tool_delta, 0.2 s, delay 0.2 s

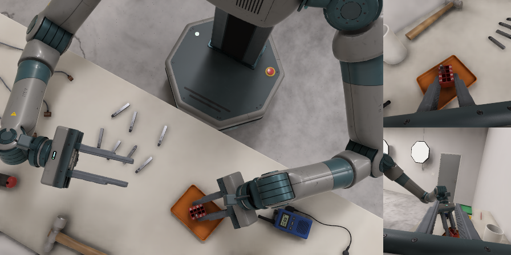R -146 760 28, 97 0 -23, -23 0 -97, 40. L 26 980 -69, -63 74 -23, -34 1 94, 33. Camera 1003, 0 99 16, 100 0 0

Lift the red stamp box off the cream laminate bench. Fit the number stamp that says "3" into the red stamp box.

R500500500 L500500500500500500527
